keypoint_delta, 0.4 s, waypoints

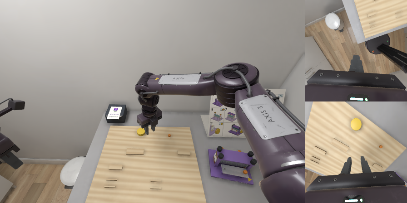R -12 575 462, 0 100 0, 82 0 58, 28. L -376 384 194, 1 100 -1, 89 -1 -45, 0. Base. Camera 734, 0 64 77, 100 0 0

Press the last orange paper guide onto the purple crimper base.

R616588577491499502505500497 L500500500504500499496500503 B500500500
